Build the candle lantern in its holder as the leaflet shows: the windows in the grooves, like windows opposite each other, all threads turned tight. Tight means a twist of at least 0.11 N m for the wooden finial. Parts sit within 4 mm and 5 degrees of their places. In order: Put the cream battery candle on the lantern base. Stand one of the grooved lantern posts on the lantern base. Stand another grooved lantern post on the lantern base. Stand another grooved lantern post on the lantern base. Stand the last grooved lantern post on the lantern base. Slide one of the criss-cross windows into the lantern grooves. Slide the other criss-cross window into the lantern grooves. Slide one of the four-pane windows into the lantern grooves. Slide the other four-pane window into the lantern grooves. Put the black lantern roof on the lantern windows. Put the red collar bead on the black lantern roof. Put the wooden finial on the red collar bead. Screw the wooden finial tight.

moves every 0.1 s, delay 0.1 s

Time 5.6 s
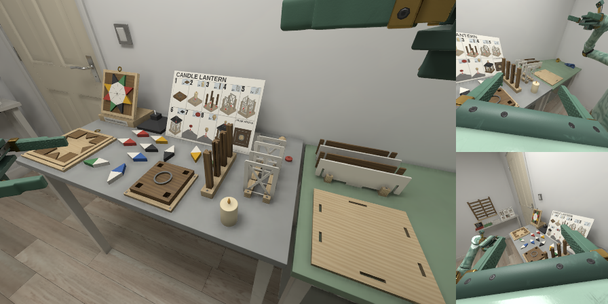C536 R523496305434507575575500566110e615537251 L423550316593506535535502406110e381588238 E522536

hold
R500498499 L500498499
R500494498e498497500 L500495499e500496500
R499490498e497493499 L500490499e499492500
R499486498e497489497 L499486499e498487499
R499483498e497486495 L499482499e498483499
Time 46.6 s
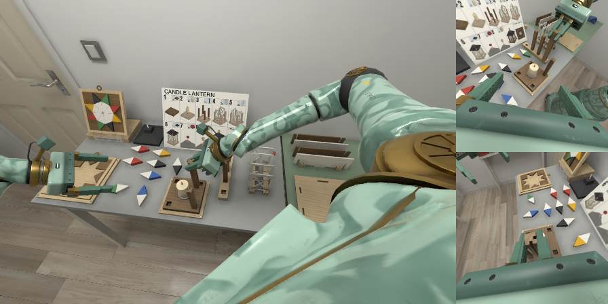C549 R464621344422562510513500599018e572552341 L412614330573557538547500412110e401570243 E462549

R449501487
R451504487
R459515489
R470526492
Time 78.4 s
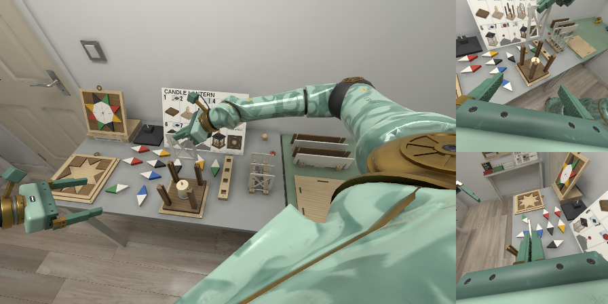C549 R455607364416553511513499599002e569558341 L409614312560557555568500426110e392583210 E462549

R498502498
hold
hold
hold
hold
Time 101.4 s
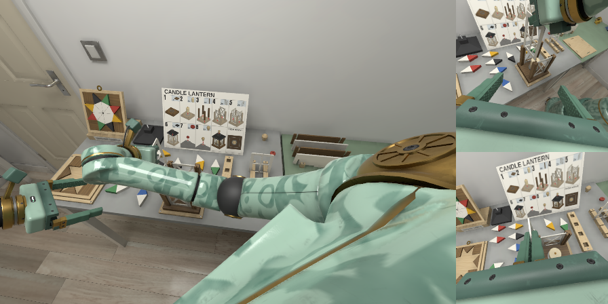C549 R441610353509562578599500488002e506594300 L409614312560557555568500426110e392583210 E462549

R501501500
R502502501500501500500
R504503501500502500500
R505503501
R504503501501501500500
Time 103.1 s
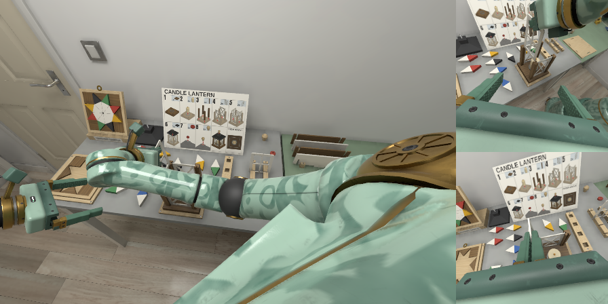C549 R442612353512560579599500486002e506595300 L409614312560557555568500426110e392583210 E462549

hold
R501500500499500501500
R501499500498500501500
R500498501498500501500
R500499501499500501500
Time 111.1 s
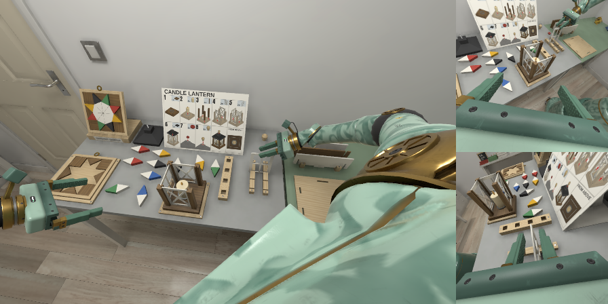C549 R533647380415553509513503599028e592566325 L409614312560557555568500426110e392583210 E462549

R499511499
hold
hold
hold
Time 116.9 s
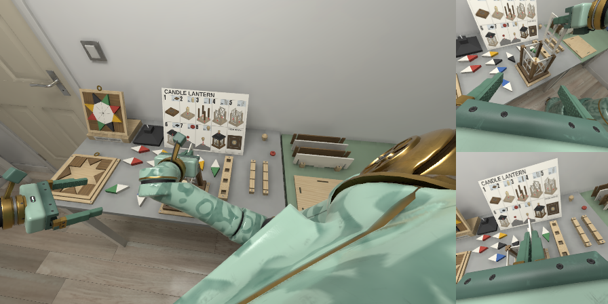C549 R469613350511553584599501486002e528610282 L409614312560557555568500426110e392583210 E462549

R500503500
R501504499
R501503499
R500501500
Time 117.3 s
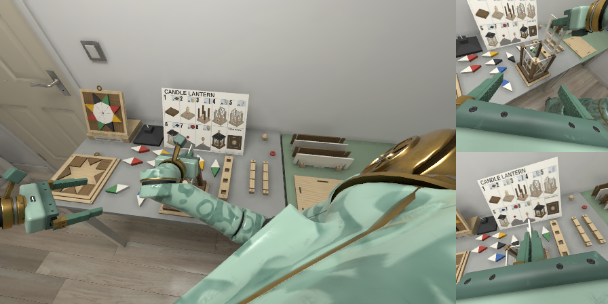C549 R469614350511553584599501486002e528610282 L409614312560557555568500426110e392583210 E462549

hold
hold
R500509499
R500518499
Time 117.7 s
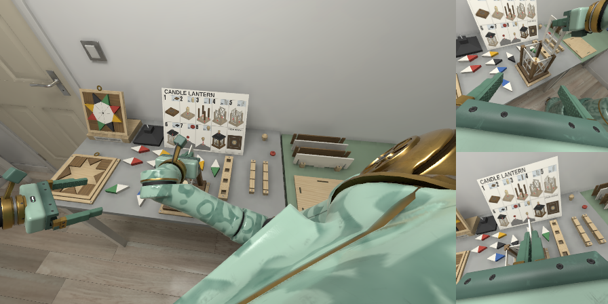C549 R469615350511553584599501486002e528610282 L409614312560557555568500426110e392583210 E462549

R500527499
R500533499
R500536499
R500536499
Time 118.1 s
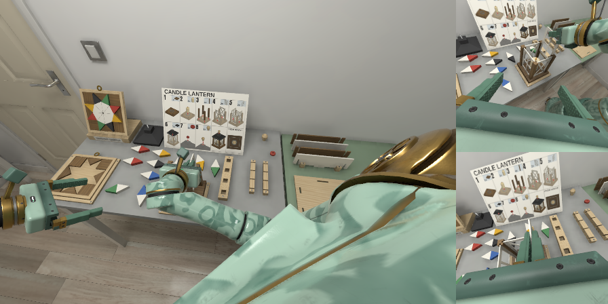C549 R469628350512552584599501486002e531611282 L409614312560557555568500426110e392583210 E462549

R500534499
R500530499
R500524499
R500518500
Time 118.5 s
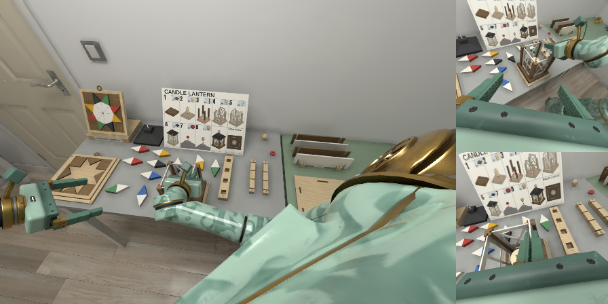C549 R469641350511552585599501486002e533611283 L409614312560557555568500426110e392583210 E462549

R500513500
R500508499
R500504499
R500501499499500500500
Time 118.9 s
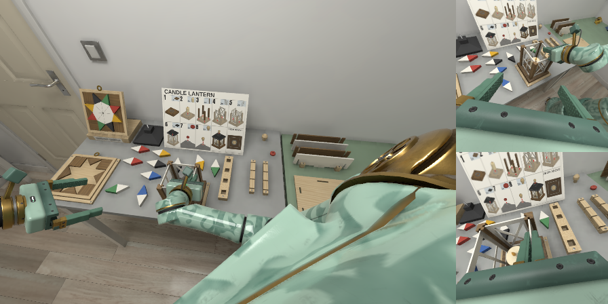C549 R469646350511552585599501486002e532611283 L409614312560557555568500426110e392583210 E462549

hold
hold
R500500499500500500527
hold
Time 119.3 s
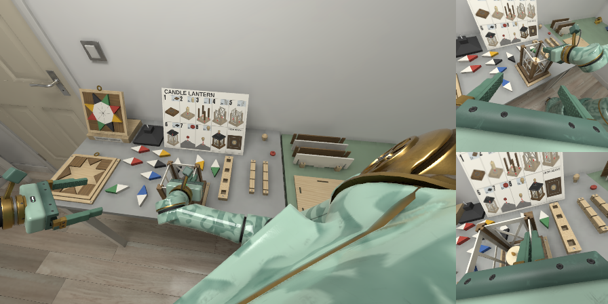C549 R469646350511553584599501486002e532611283 L409614312560557555568500426110e392583210 E462549

hold
hold
hold
hold
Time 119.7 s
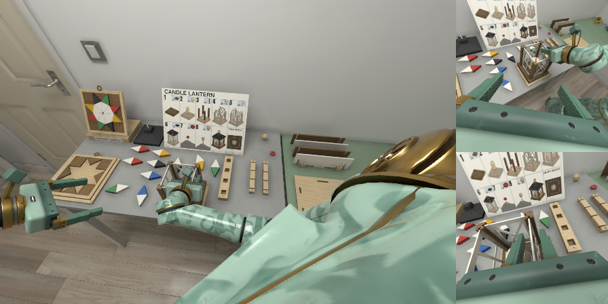C549 R469647350511553584599501486029e532611283 L409614312560557555568500426110e392583210 E462549

R500494500
R500483500
R501471500
R501463501
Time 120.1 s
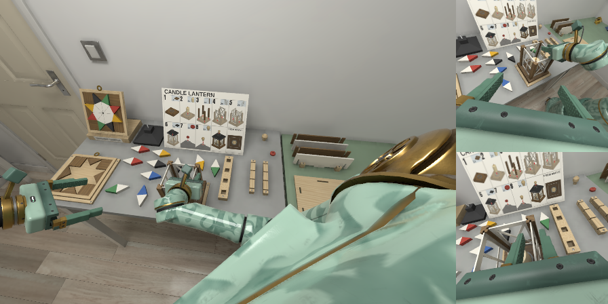C549 R469642350511553584599501486029e532611283 L409614312560557555568500426110e392583210 E462549

R500462501500500499500e497499501
R500465501
R500475501
R500488500
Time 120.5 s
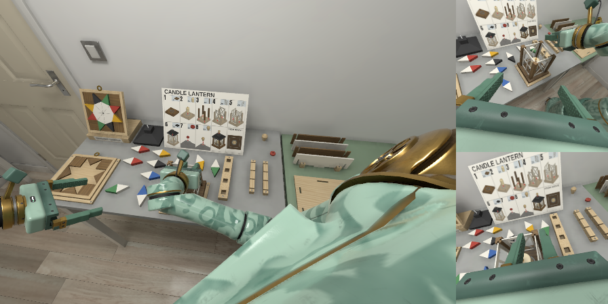C549 R469627350511553584599500487029e531611283 L409614312560557555568500426110e392583210 E462549

R500496500
R500499500501500500500
hold
hold
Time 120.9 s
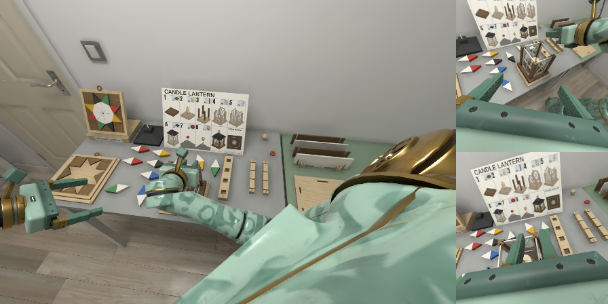C549 R469625350512552584599500486029e531611283 L409614312560557555568500426110e392583210 E462549

hold
B501500498
B504501491
B508502481
B511503471
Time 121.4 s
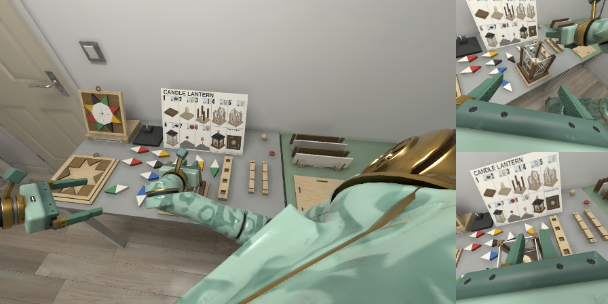C549 R469625351511552585599500486029e530611283 L409614312560557555568500426110e392583211 E462549

B515504461
B519505452
B522506444
B525507437
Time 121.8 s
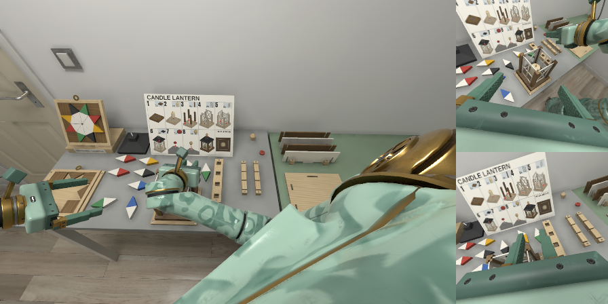C549 R469625350511552585599500486029e531611283 L409614312560557555568500426110e392583211 E462549

B527507433
B529507429
B530507426
B531507424
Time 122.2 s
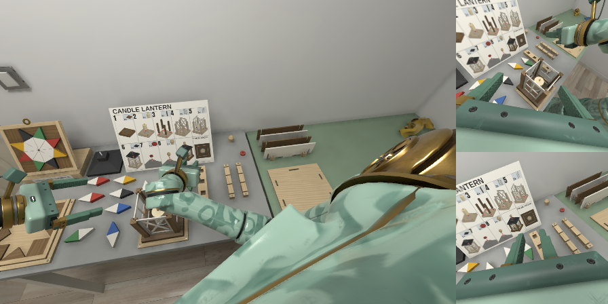C549 R469625350511552584599500486029e531611283 L409615312560557555568500426110e392583211 E462549

B531507424
B530507426
B528506430
B526506435
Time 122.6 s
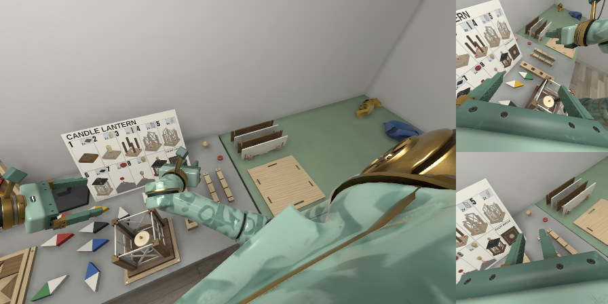C549 R469625350511552584599500486029e531611283 L409615312560557555568500426110e392583210 E462549

B524506441
B521506448
B518505456
B514503466
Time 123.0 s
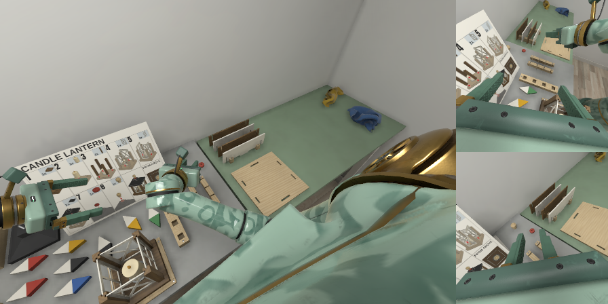C549 R469626350511552584599500487029e531611283 L409615311560557555568500426110e392583210 E462549

B510502476
B506502485
hold
hold
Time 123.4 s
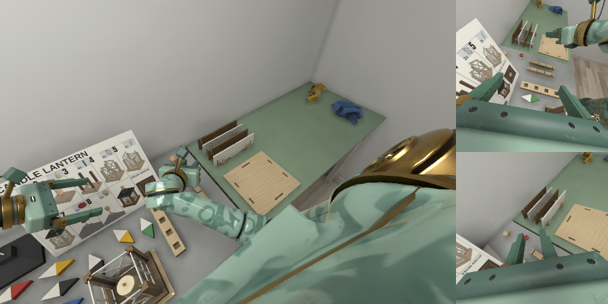C549 R469626350511552584599500486029e531611282 L409615311560558555568500426110e392583210 E462549

hold
hold
hold
hold
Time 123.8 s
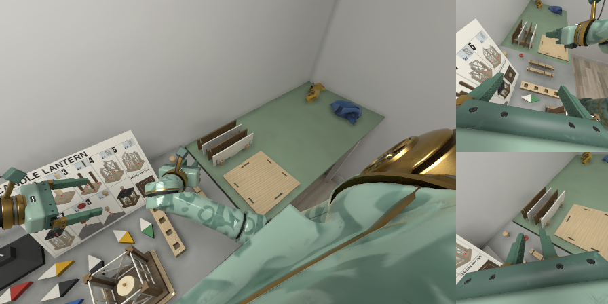C549 R469625350511552584599500486029e531611283 L409614312560557555568500426110e392583210 E462549

hold
R500501500 L501501500
R500506500e500507500 L501506500e495501499
R500514500e500515500 L500514500e491506498
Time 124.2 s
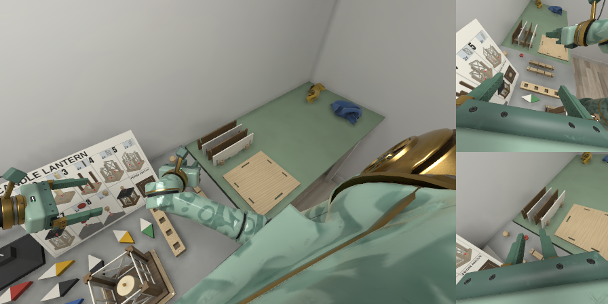C549 R469626350512552584599500486029e531611283 L409615312560557555568500426110e392583211 E462549

R501522499e501521500 L500522499e491512498
R500526500e501522500 L499526500e494516499
R500525500e501522501 L500525500e495517500
R501521500e500522501 L500521500e494517500
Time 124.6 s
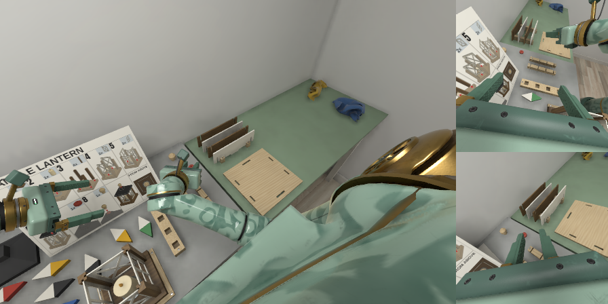C549 R470627349512552584599500486029e532611282 L410616311560558555568500427110e390581209 E462549

R501520500e500522500 L500520499e494517499
R500521500e500522500 L501521499e495518499
R500520500e499522501 L501520500e495517500
R500515500e499522501 L500515500e493516499
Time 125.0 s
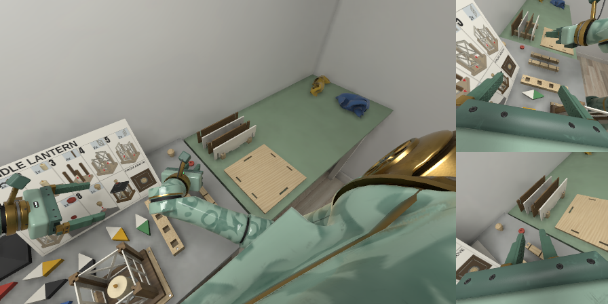C549 R471628348511552584599500486029e533611281 L411617309560558555568500427110e389579207 E462549

R500508500e498517500 L500508500e493510499
L501502499e496503499
R501499499
hold
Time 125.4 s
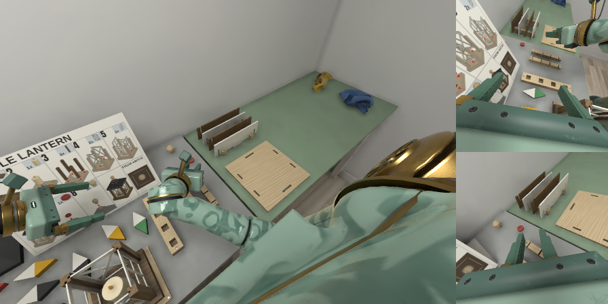C549 R472625347511552584599500487029e533612279 L412614308560558555568500427110e387577205 E462549

hold
hold
L500500500 E509501
E532503
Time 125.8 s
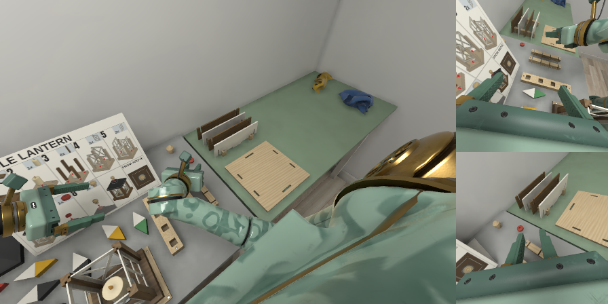C549 R472625347511552584599500486029e533612279 L412614308560558555568500427110e387577206 E462549

E564505
R500500500 E598508
E624511
E639512
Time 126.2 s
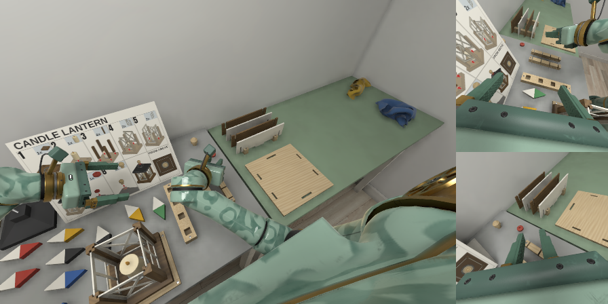C550 R497625351529552580594500466029e543611272 L430614325571558541551500414110e384576231 E474550

E640512
E627511
E602509
E567506
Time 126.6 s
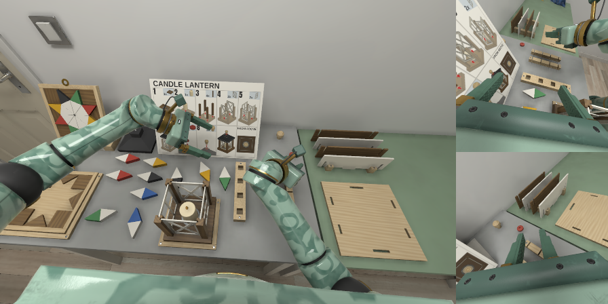C553 R564624334568552551560500420029e559610242 L494613349582558496495500400110e404575295 E508553

hold
hold
hold
hold
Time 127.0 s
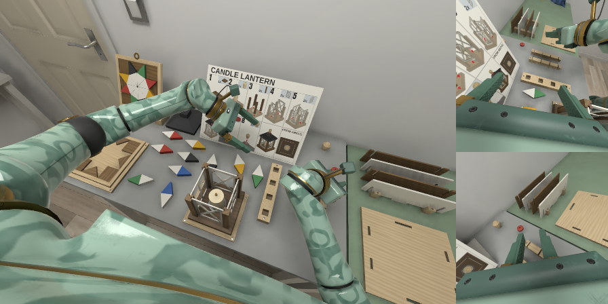C554 R585624317578552534540500408029e560610229 L521613348579558477472500404110e421575316 E521554

hold
hold
R498498500500496499500 L493501504500496500460
R495495500500491498500 L485503509500492501500
R493492500501486497500 L478504513499489501500
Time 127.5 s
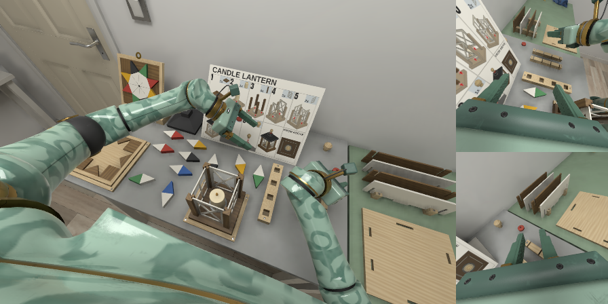C554 R585623317578552537543500410029e560610228 L520613349579558480476500403074e420575316 E521554

R491491501501483496500 L474505516499487500500
R490490501502482495500 L472506518499485499500
R489490501502482495500 L470506519499484498500
R489490500502481496500 L470506519500484497500
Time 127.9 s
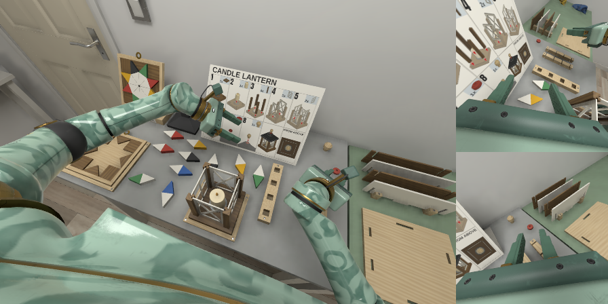C554 R581619317569546556563498423029e570610222 L509616356582558495495498400070e411575312 E521554

R489490500503481496500 L470506518500484495500
R489490500504481495500 L470505519501484493500
R489490501504482495500 L470505520502484492500
R489490501505482496500 L472504521502484492500
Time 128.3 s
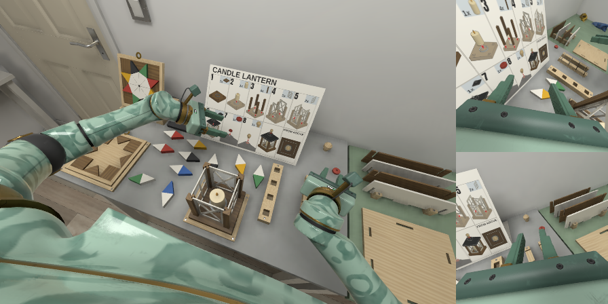C554 R576615317554539575582495443029e584607217 L495618365585551515519498402070e402576304 E521554

R489489500506482496500 L473504522503484491500
R489490499506481496500 L474504524504484491500
R489490499506481496500 L475504525504484492500
R488489499507482497500 L476505528504483493500
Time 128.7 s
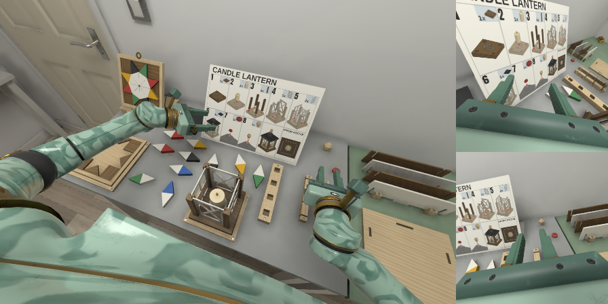C554 R571611317534529589594493466029e597601213 L484620374584539537541498409070e398581297 E521554

R488489500507482498500 L477505529504483494500
R488489499507482498500 L477505531504483496500
R488489499507482498500 L477506531503482498500
R487489498507481499500 L478507532500482501500
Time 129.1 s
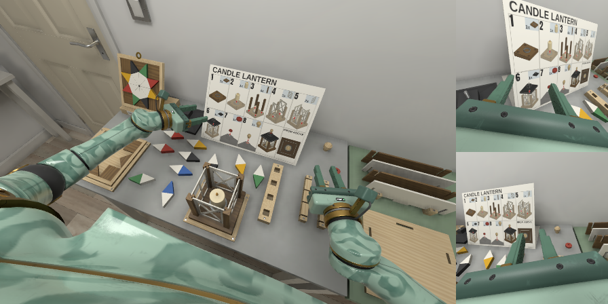C554 R566606317511519598599492491029e609593211 L473622387575531559562499422070e401587292 E521554

R487489498507482499500 L480507531498483502500
R490491498505485500500 L484505525498486502500
R492493498503488500500 L491504517498490503500
R493494498503490500500 L492503513497492502500e491460531
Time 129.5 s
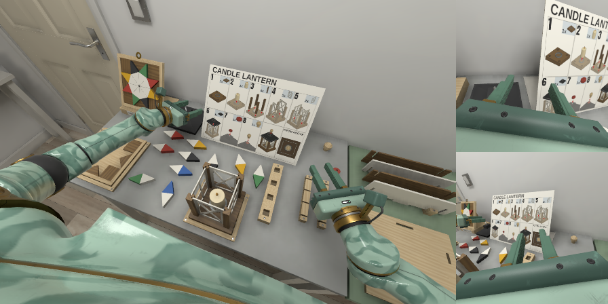C554 R561602316487511599599490514029e616585209 L466626398559534573578499437070e402584296 E521554

R493494499503490501500 L488504514496492502500
R492493498502487501500 L482507518494489504500
R489490497502484501500 L479509521492487505500
R487490496502482501500 L480511520491487506500
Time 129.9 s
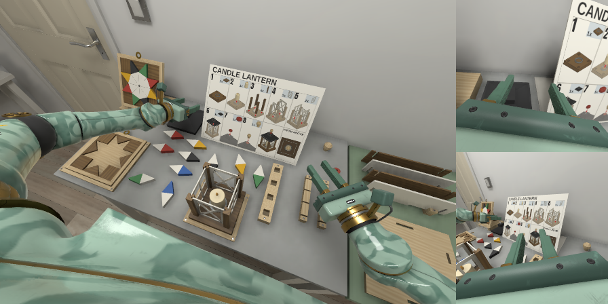C554 R558599315470508595595490530029e620581209 L461627406547541578586499449070e401567310 E521554

R486490495501481500500 L484511517491488505500
R487491494498481499500 L488511513493491504500
R487491495496481499500 L493513508495494502500
R487491495495481498500 L497510503
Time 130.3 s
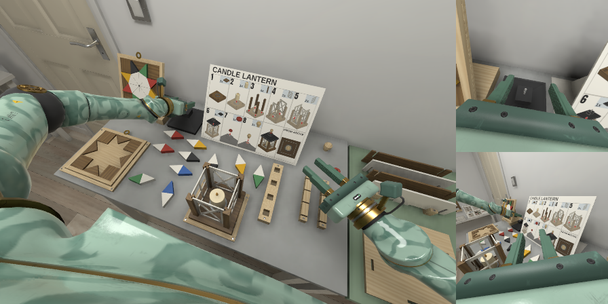C554 R552596313446509584583490555029e622577209 L454631413532551580593500463070e407559318 E521554

R488492494495481497500e504494508
R489492494494482496500e505491512
R489493493492482495500e507486518
R490493494492483493500e508482521
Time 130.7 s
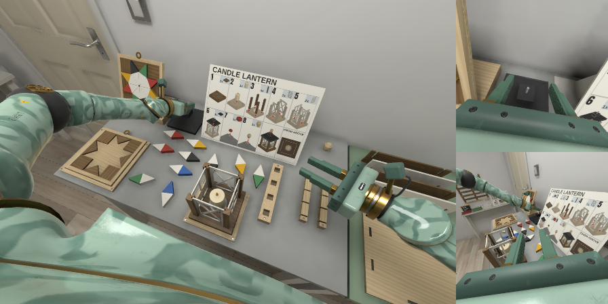C554 R547592311427519565565493575029e625573213 L454633413531553579593500464070e409559319 E521554

R490494494492484492500
R490494493492484491500
R491495493492484490500
R493495494493485489500
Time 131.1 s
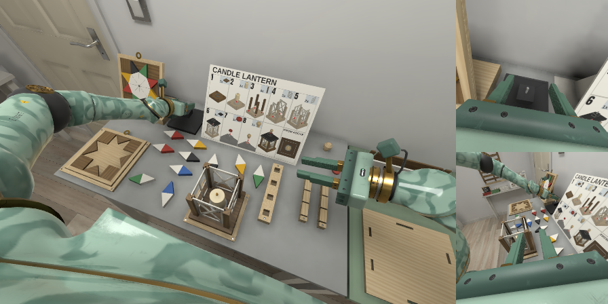C554 R543590308417535544545496589029e627566222 L454633413531553579593500464070e409559319 E521554

R493495494494486489500 L500500500
R494496494494487489500
R495498495495488490500
R496503496497491492500
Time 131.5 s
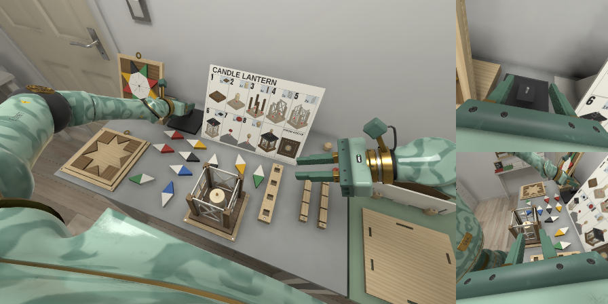C554 R540589306417551523526499597029e627560233 L454633413531553579593500464070e409560319 E521554

R498507497498494494500
R499505498
hold
hold
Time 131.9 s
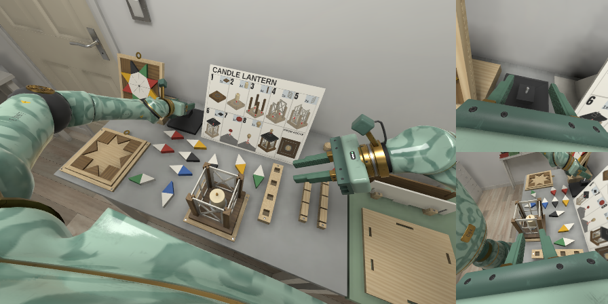C554 R539591305419557516519500598029e626558238 L454633413531553579593500464070e409560319 E521554

hold
L500501500
L500503501
L500504502
L500504502
